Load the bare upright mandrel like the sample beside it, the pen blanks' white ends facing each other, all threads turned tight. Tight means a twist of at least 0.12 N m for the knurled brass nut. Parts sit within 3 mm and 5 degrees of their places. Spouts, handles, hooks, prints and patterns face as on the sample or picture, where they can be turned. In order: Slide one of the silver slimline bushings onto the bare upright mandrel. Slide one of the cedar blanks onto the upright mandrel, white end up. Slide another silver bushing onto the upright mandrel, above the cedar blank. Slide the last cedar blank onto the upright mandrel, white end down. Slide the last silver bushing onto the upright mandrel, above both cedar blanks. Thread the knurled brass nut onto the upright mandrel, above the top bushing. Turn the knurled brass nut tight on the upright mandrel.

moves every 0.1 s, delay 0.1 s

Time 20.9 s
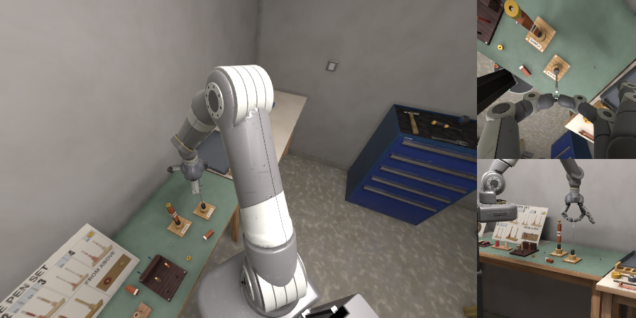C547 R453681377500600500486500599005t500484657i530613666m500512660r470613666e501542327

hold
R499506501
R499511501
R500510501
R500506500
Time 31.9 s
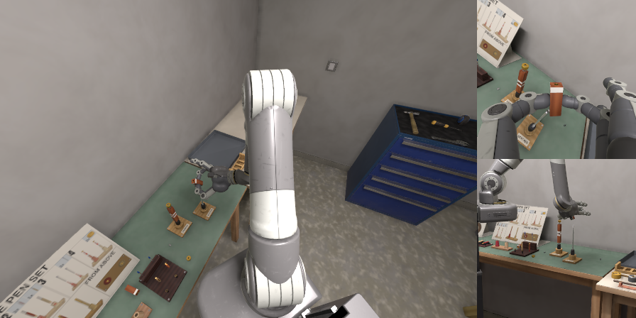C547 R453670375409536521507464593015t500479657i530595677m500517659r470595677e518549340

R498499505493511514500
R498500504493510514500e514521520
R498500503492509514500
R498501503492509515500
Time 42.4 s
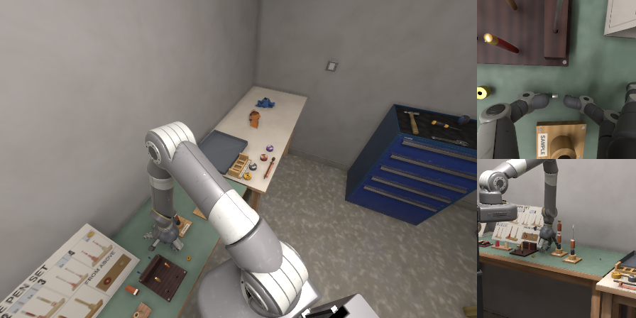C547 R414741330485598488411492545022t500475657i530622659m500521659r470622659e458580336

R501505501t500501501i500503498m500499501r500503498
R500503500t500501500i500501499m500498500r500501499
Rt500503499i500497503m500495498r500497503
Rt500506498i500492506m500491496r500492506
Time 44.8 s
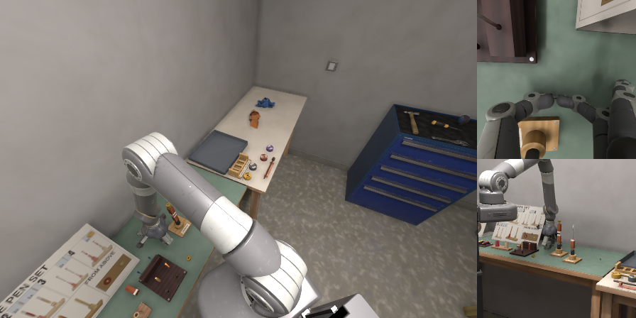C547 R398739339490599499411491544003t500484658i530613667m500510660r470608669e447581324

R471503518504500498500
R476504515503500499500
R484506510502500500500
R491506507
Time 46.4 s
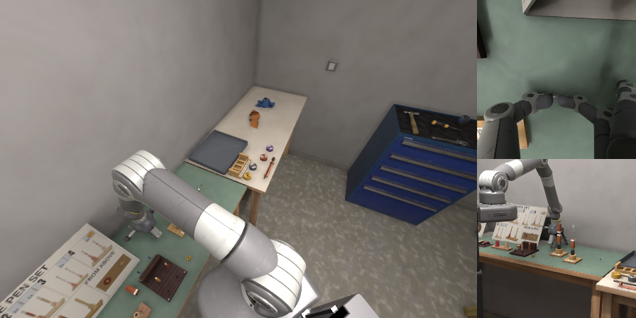C547 R386740347499600501414498552010t500481657i530614666m500514660r470611667e440591320

R500498500498539498500i500509493r500511492
R501499500500547500500i500506495r500508493
R501499500501551500500i500504496r500506495
R501500500500553500500
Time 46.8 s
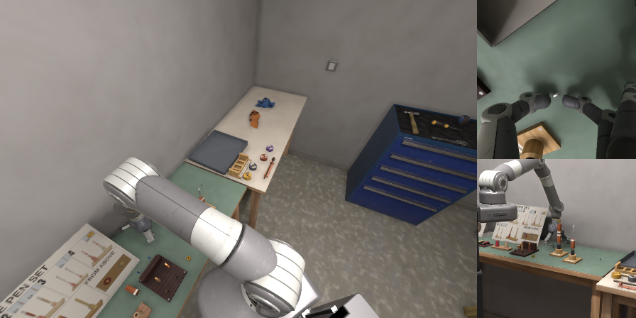C547 R387739347500600500467500594018t500478657i530623658m500520660r470622659e436591314

R500500500500552500500i500502498r500502498
R501500500500548500500t500500501i500505496
R501500500500540500500i500505496
R501500500501523500500i500503497
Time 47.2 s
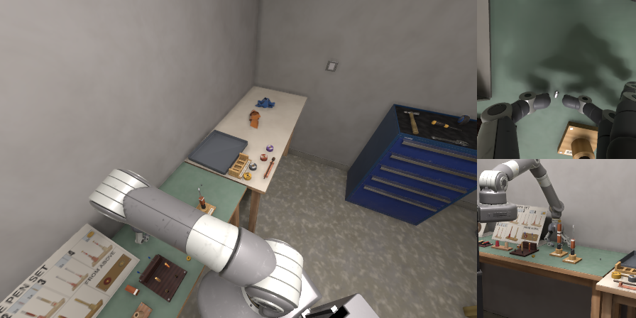C547 R387739347500600499538501593019t500478658i530624657m500520660r470624657e433593307

hold
R500500500500500500500
Ri500503497
R500501500
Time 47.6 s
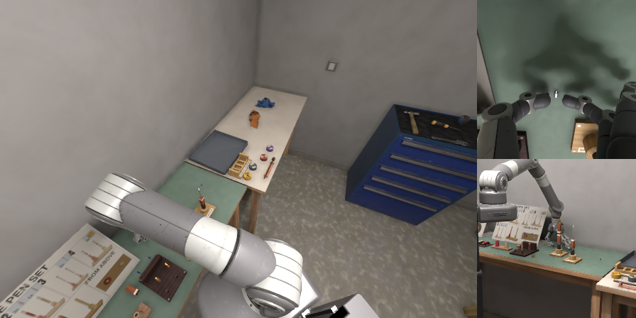C547 R387739347500600500544500590019t500478658i530622660m500520660r470624657e433593306

R500504500501500500500
R501508501502500499500
R501508501
R500506500
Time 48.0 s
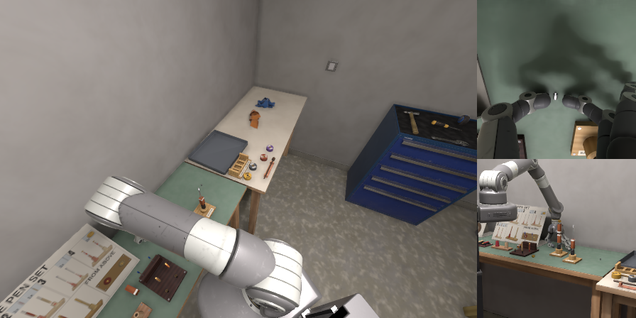C547 R387742347501600502544498590019t500478658i530622659m500520660r470624657e432595305

hold
hold
Rt500504500i500502498m500496500
hold
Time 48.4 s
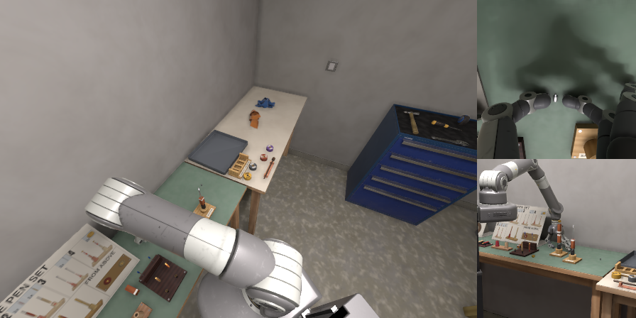C547 R387743347501600501544498590018t500479658i530622659m500520660r470624657e432596305

Rt500504500m500496500
Rt500504500i500503497m500496500
Rm500496500
Rt500503500m500496500
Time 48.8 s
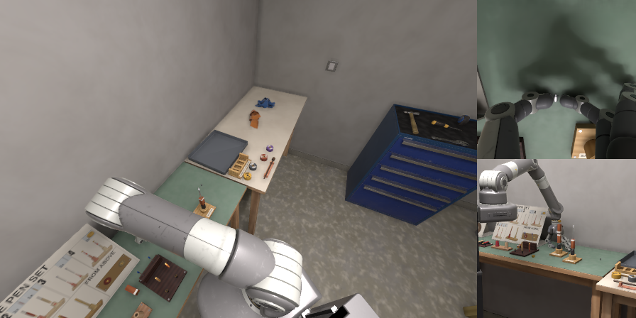C547 R387743347501600501544498590008t500483657i530621660m500515660r470624657e432596305

Rt500503500m500496500
Rt500503500m500496500
Rt500504500m500496500
Rt500499500m500499500
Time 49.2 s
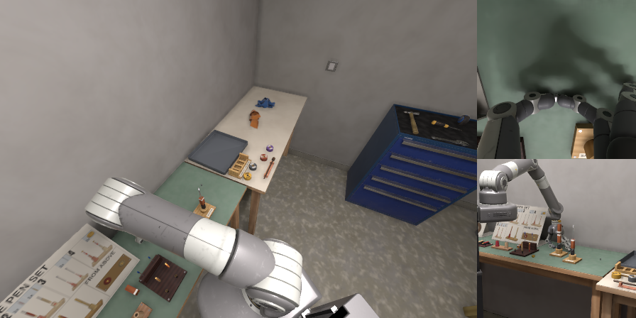C547 R387743347501600502544498590002t500485658i530621661m500511660r470624657e432596305

Rt500501499i500501499m500497498r500497503
Ri500497502m500496497r500493506
R500500500t500503499i500495504m500495498r500493506
R500496500i500495504r500492506
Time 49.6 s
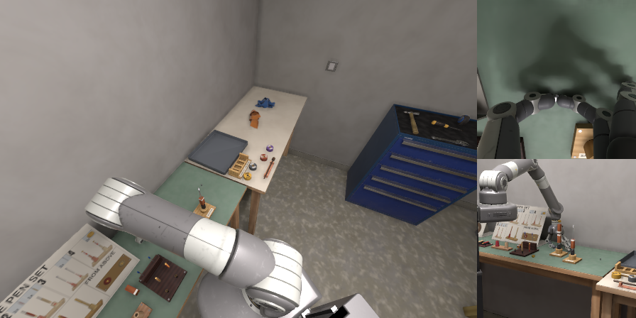C547 R387743347501600502544498590001t500485657i530617664m500510659r470619661e432596305

R499490500500500501500i500496503r500492506
R498481501502500503500i500497502r500492506
R497473503505501505500r500492505
R497467506508502508500r500492505
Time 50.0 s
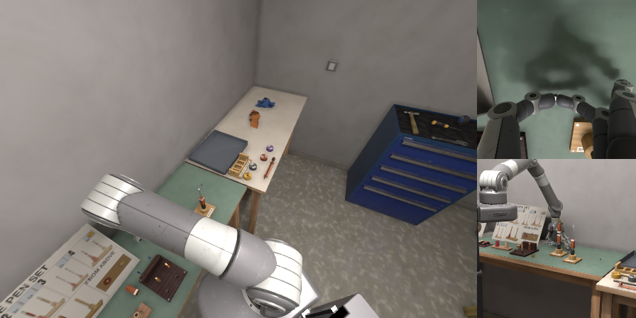C547 R387735348497600506545497589001t500486658i530609670m500510660r470610668e433588302

R496463510511503510500i500502498r500492505
R496463514512503512500r500492504
R496466515513503512500
R499466518513502513500
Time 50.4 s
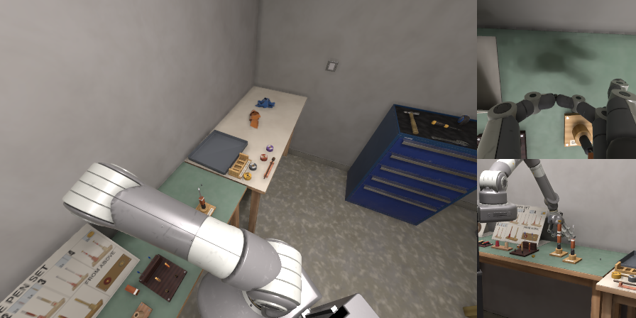C547 R384719354480595524550489586001t500486658i530605672m500510660r470601673e439573297

R500465520512501513500
R504464523511501513500
R508464525511501513500
R514464527510499513500
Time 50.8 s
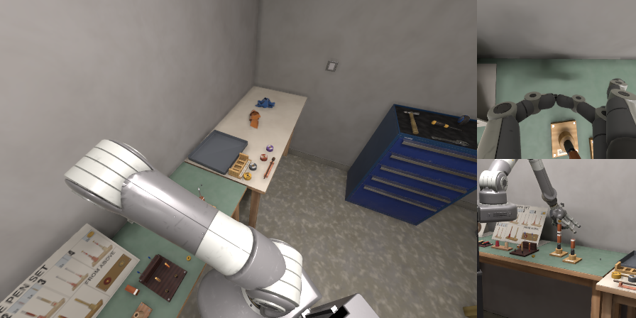C547 R386703364463584540554484583001t500486658i530605672m500510660r470600673e449560302

R519464526509498514500e540476535
R524467525507497514500e540480532
R527471521506496513500e541484533
R531476518505496514500e542488534
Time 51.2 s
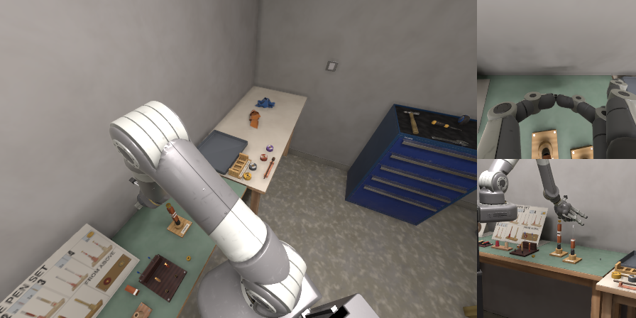C547 R395688375446569548554485583001t500486658i530605672m500510660r470600673e467551316

R534479517505496514500
R538483514505495515500
R541486510504495516500
R544490507504495517500
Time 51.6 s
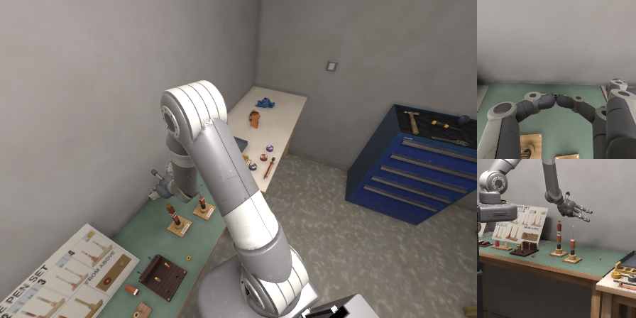C547 R411679380430552548551490585001t500486658i530605672m500510660r470600673e484549329

R545494505505495517500
R546499502505496518500
R545502500505496518500e537534546
R546505498505496517500e540541544
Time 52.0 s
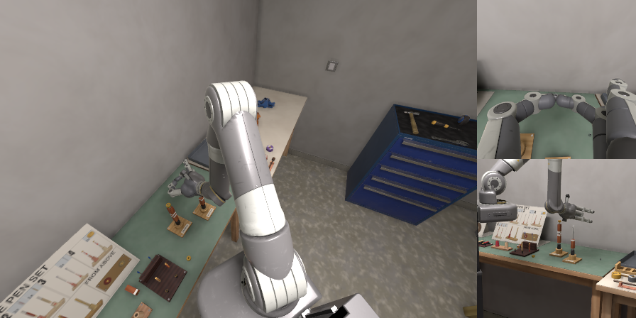C547 R431676381416528547548495588001t500486658i530605672m500510660r470600673e500559346

R546507496505496517500e545547543
R541509494505497516500
R534511494504498513500
R525512495502498509500
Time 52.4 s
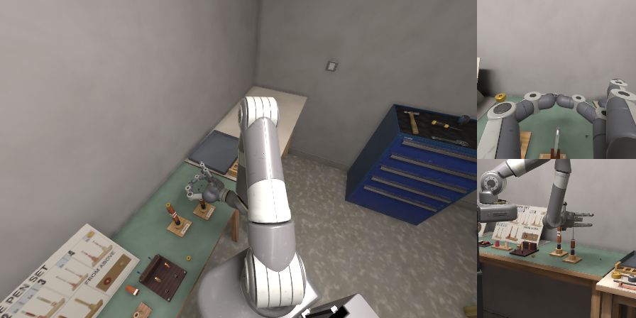C547 R448679378411506545545499589001t500486658i530605672m500510660r470600673e518577361

R517511496502499506500
R509508498
R503504499
hold
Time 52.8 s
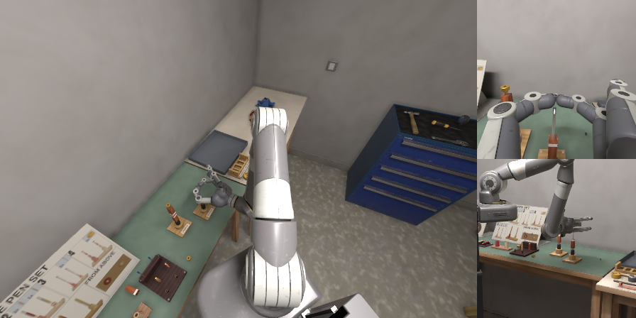C547 R453682377410500544544500590001t500486658i530605672m500510660r470600673e524585364

hold
R501501501
R501504500
R500508499
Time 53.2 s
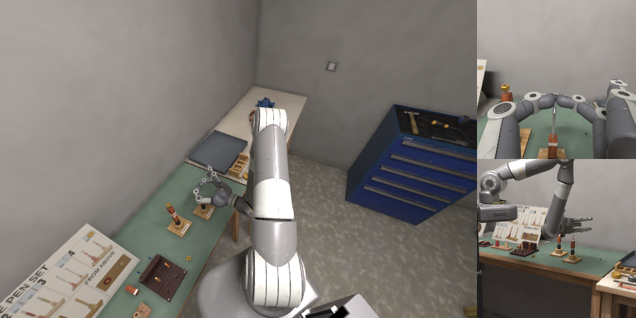C547 R453682377410500544544500590001t500486658i530605672m500510660r470600673e524585365

R500508500
R500505501
R500503500
R500502499
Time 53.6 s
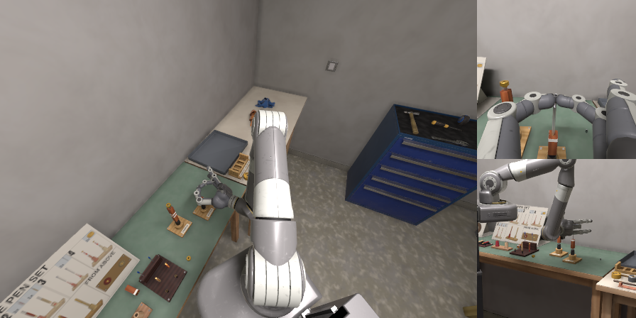C547 R453685377410500544544500590001t500486658i530605672m500510660r470600673e525588366

R500502500
R500502500
R500502500
hold
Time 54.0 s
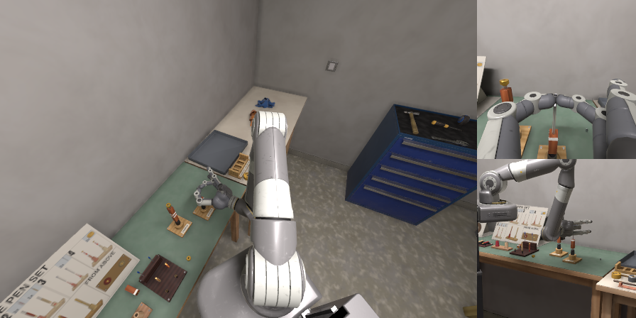C547 R453686377410500544544500590001t500486658i530605672m500510660r470600673e525589366

hold
hold
R500502500
R500505500e497505502
R500509500e497510503
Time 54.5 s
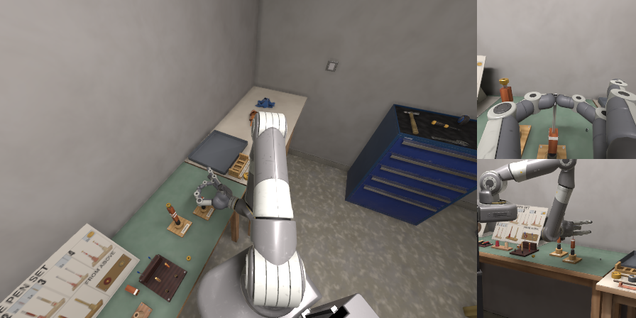C547 R453687377410500544544500590001t500486658i530605672m500510660r470600673e524590366

R500513500e499515504
R501519500e500520506
R501525500e500526507
R500529500e500530507
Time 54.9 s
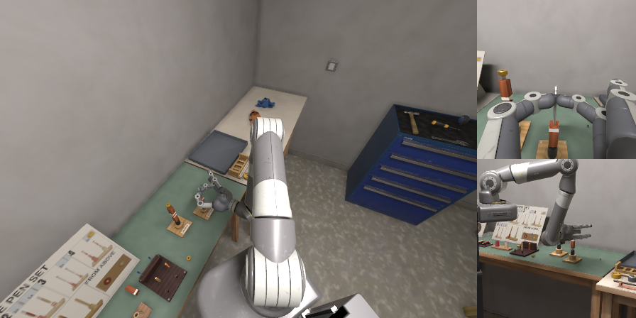C547 R453695377410500544544500590001t500486658i530605672m500510660r470600673e524599369

R500528500500500500500e499531505
R500521500
R500514500
hold
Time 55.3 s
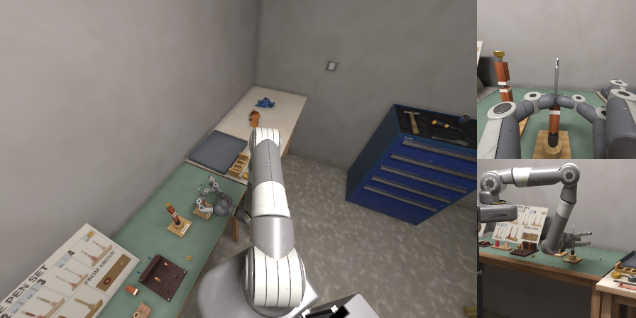C547 R453705377410500544544500590001t500486658i530605672m500510660r470600673e524609371

R500502500
R500500500
hold
Ri500505497m500497498
R501500499t500501500i500502499m500499500
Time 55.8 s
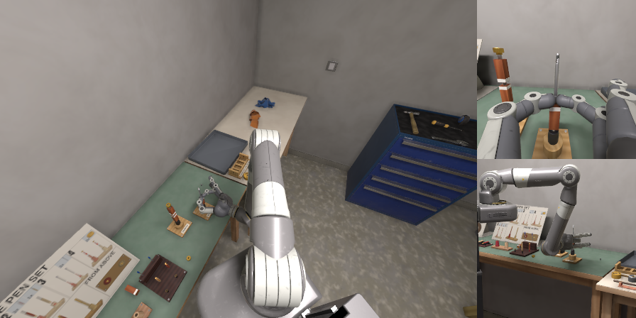C547 R453705377410500544544500590001t500486658i530605672m500510660r470600673e524609371

R503500498t500499500i500501500m500501500
R506500497t500498500m500502500
R507499496t500496500i500499501m500504500
R509496491503499500500t500489500i500508494m500512500r500511494
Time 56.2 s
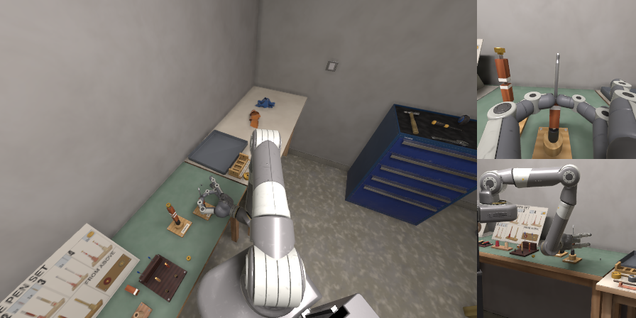C547 R455705376410500544544500590003t500485658i530605672m500511660r470600673e525610371

R509493486506498498500t500488501i500512491m500514500r500515491
R505489481511497497500t500490500i500508494r500516490
R499487479515496496500i500515488r500513491e489496500
R493488479517496495500r500510493
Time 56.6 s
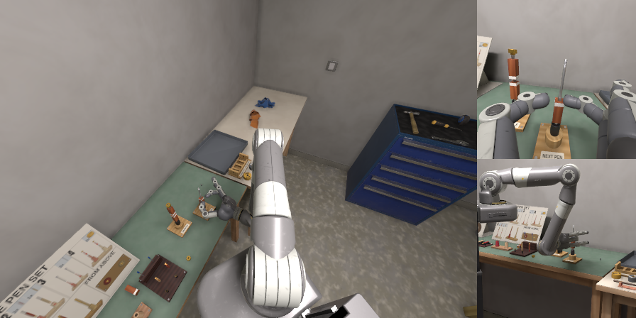C547 R457701370409498541541487590027t500474658i530611668m500524660r470614665e524608370

R490489481518497495500t500499500r500508494
R488490482518497495500i500505496r500505496
R486491483517496495500
R484491484517497495500i500505496
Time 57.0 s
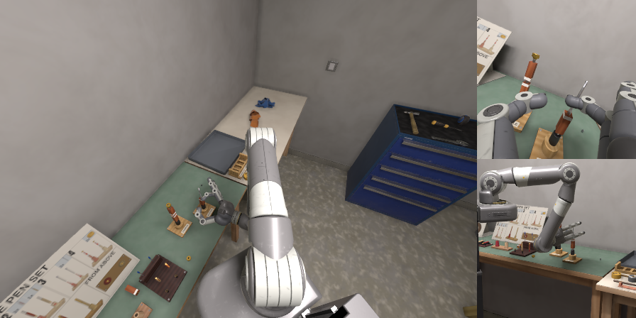C547 R453697361407496535534459585030t500472658i530619662m500525660r470624658e516606370

R483492484518497496500i500505496r500501499e476498498
R482493484518497496500i500504496
R481494485518498495500i500503497
R480495485518499495500
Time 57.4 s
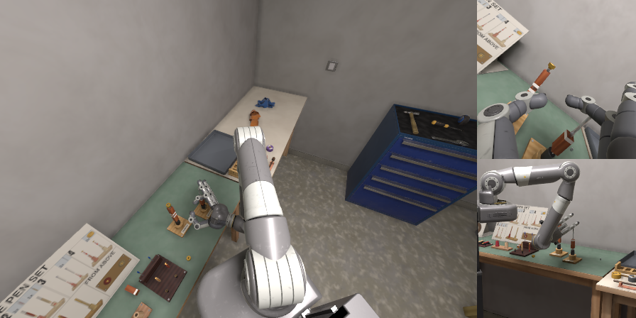C547 R445693354405494530526435572030t500472658i530623658m500525660r470625657e506605369

R479496485517499495500
R478497485517499494500e471496493
R477497486517499494500e468495491
R476498485517500494500e468496490
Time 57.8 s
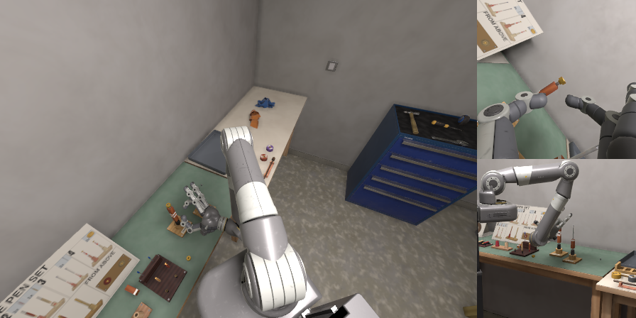C547 R435692347404495527519416552030t500472658i530624657m500525660r470625657e493604366

R475499486517500493500e470495488
R475500486517500492500e471493487
R475500486517501492500e468492485
R474502485516501491500
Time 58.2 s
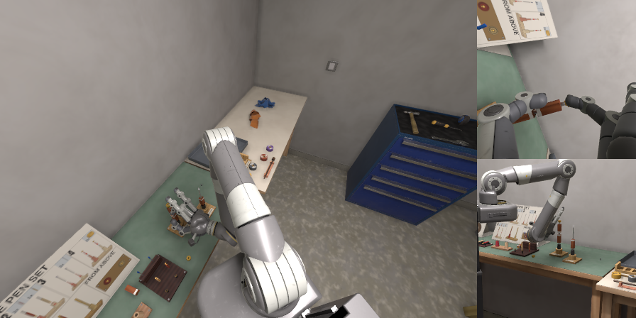C547 R424691341403499526509404527030t500472658i530624657m500525660r470625657e480601360

R474504485515500490500
R474504485515500489500
R475504486515500489500
R476505486514499488500
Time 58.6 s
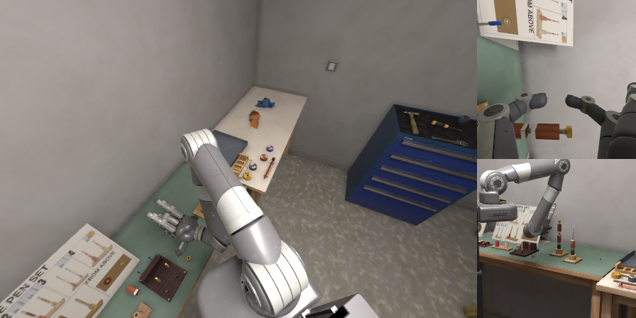C547 R413693335404507526493400503030t500472658i530625657m500525660r470625657e465596350

R477506486513499487500e465479462
R477507485512498486500e466477456
R478508485512498486500e469476454
R480508486511497485500
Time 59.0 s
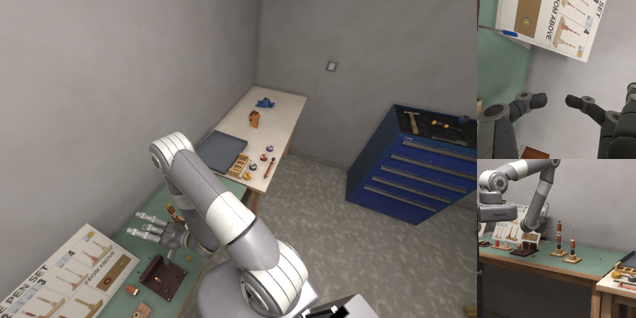C547 R402697329406521526474405483030t500472658i530625657m500525660r470625657e450587332

R481508486510496485500
R482508487510495485500
R484509487510495484500
R485509486509494484500
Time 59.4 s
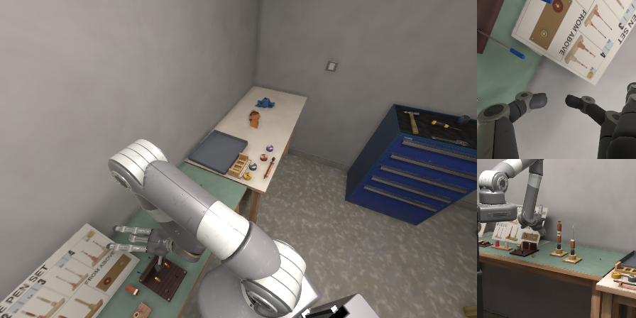C547 R394701323410537524456417465030t500472658i530625657m500525660r470625657e442576312

R486509486507493484500
R487509486507493484500
R488510486507492484500
R490510486506491484500
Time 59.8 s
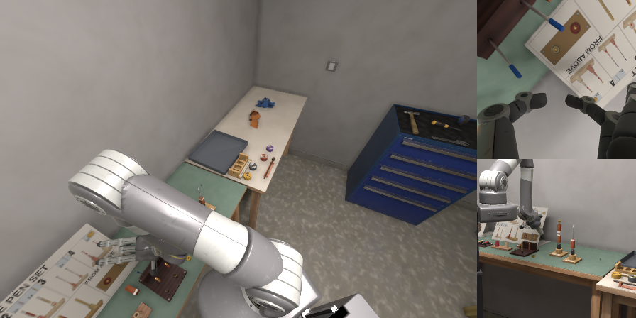C547 R388706316419555521443434450030t500472658i530625657m500525660r470625657e441569296

R490510487505491484500
R492510487504491484500
R492510486504490484500
R493510486504490484500
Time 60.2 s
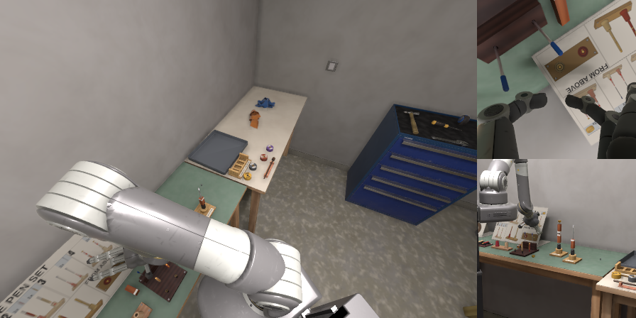C547 R383711309433573514438455435030t500472658i530625657m500525660r470625657e442564286

R494511485503490484500
R495512485502490484500
R496512485501489485500
R497512485501489485500
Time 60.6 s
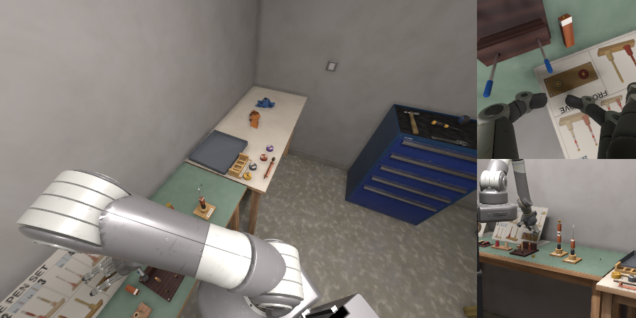C547 R381716303448585508441471425030t500472658i530625657m500525660r470625657e443563283

R497512485501489484500
R498512483500489484500
R499513484500489485500
R500514483499489485500
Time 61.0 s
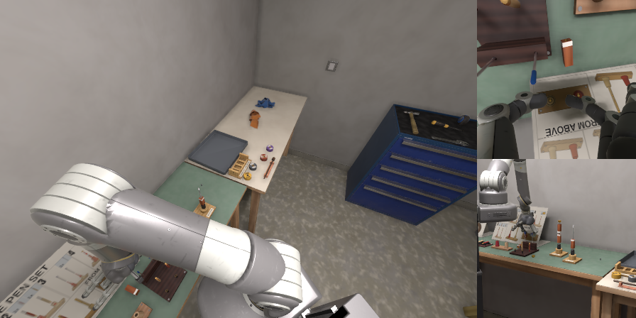C547 R381722296468595502450485415030t500472658i530625657m500525660r470625657e442567291

R501516482498489485500
R502517482498490485500
R503519483498491487500
R503519486498494490500
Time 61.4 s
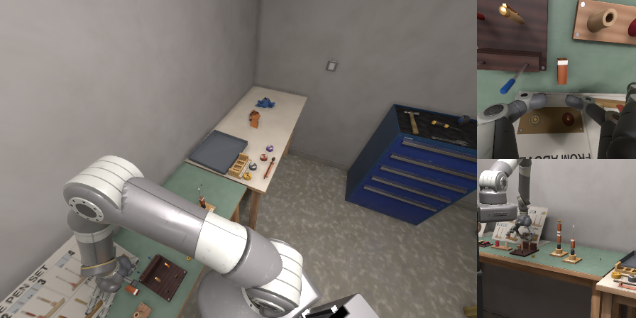C547 R381729288490599497462494408030t500472658i530625657m500525660r470625657e438577301

R503518491498496493500
R502511496
hold
hold
